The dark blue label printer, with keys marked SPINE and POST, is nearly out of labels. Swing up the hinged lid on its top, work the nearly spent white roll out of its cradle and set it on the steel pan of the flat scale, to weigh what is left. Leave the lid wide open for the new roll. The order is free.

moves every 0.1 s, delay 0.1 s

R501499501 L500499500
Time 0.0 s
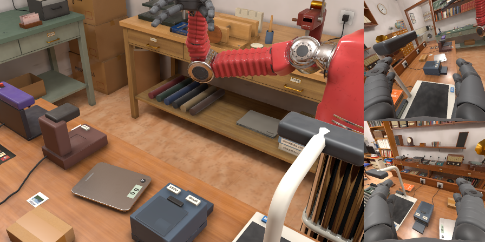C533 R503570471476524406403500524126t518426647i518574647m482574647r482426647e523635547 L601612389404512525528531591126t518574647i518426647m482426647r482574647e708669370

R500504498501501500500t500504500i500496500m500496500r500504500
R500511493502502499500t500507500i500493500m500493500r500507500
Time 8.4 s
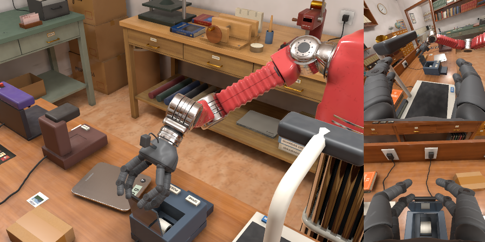C533 R475653398452564440422500563058t518463646i518536647m482532645r482470645e525656501 L601612389404512525528531591126t518574647i518426647m482426647r482574647e708669370

R501497500t500489500i500512500m500506500r500496499
R501493500501500499500t500489500i500512500m500512501r500489501
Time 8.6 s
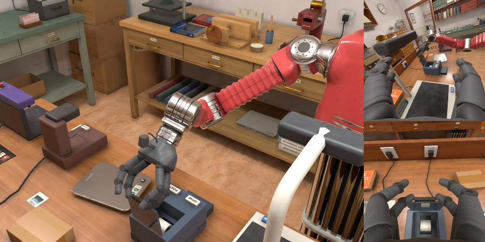C533 R475653398452565441422500563068t518457647i518542647m482533645r482469645e525655500 L601612389404512525528531591126t518574647i518426647m482426647r482574647e708669370

R501491502502500498500t500489500i500512500m500518502r500481502
R505488506504499497500t500489500i500512500m500521501r500476502
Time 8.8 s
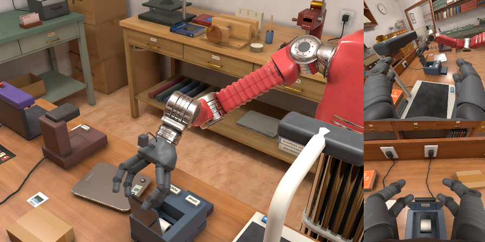C533 R475651398453566441422500563082t518450647i518549647m482540646r482464645e524654499 L601612389404512525528531591126t518574647i518426647m482426647r482574647e708669370

R511487513505499496500t500489500i500512500m500519501r500478501
R518494522506500496500t500489500i500512500m500516500r500482500
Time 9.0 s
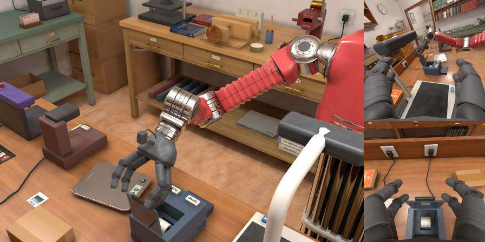C533 R476649400455569443422500562097t518443647i518556647m482553647r482448647e523652500 L601612389404512525528531591126t518574647i518426647m482426647r482574647e708669370

R522503528507500495500t500490500i500511500m500514500r500486500
R522515527508500493500t500489500i500511500m500512500r500488500e502506514
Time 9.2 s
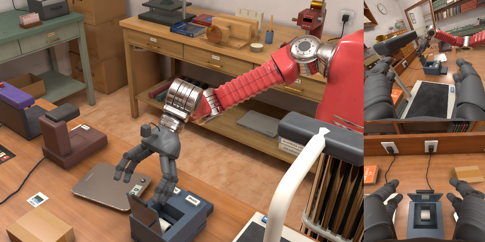C533 R481649405457573447422500562112t518436647i518564647m482563647r482437647e522652504 L601612389404512525528531591126t518574647i518426647m482426647r482574647e708669370

R519525523510500492500i500508499m500509499r500491499
R513532516509500492500t500495500i500505500
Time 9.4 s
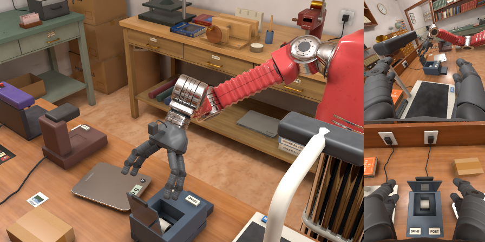C533 R485653411461579452422500562126t518429647i518571647m482571647r482429647e523653506 L601612389404512525528531591126t518574647i518426647m482426647r482574647e708669370

R507533509507500494500m500502500r500498500
R504530505505500496500
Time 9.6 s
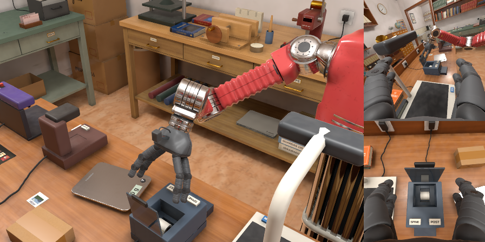C533 R488661414466584457422500562126t518426647i518574647m482573646r482427646e524655508 L601612389404512525528531591126t518574647i518426647m482426647r482574647e708669370

R502522503503500498500
R501515501502500499500
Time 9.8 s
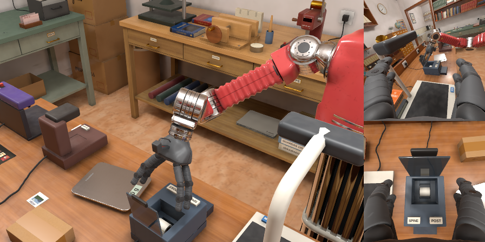C533 R488668415468586460422500562126t518426647i518575647m482575647r482426647e524657509 L601612389404512525528531591126t518574647i518426647m482426647r482574647e708669370

R500509501501500499500
R501504500
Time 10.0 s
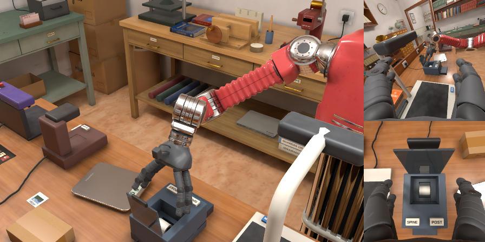C533 R488670415468586461422500562126t518426647i518574647m482574647r482426647e525657509 L601612389404512525528531591126t518574647i518426647m482426647r482574647e708669370

Re502504498
hold
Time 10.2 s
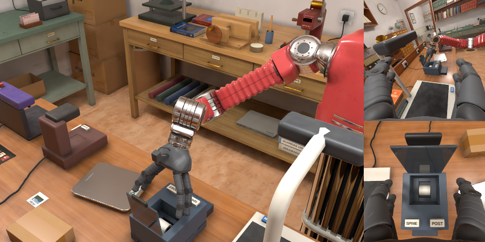C533 R488671415469587461422500562126t518426647i518574647m482574647r482426647e525658509 L601612389404512525528531591126t518574647i518426647m482426647r482574647e708669370

R500498501
hold
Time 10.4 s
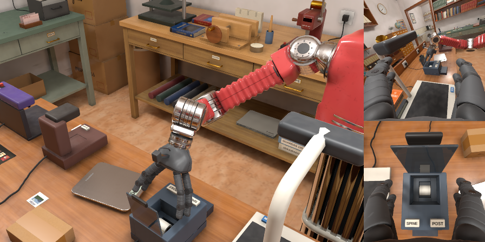C533 R488671415469587461422500562126t518426647i518574647m482574647r482426647e525658508 L601612389404512525528531591126t518574647i518426647m482426647r482574647e708669370

hold
Rt500501500i500499500m500499500
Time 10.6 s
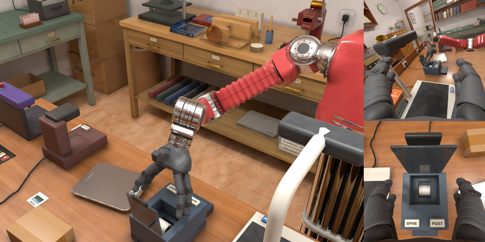C533 R488671415469587461422500562126t518426647i518574647m482574647r482426647e525658509 L601612389404512525528531591126t518574647i518426647m482426647r482574647e708669370

Rt500518507i500490504m500490504r500509504
Rt500550510i500475508m500472509r500528509
Rt500580501i500453510m500450510r500549510
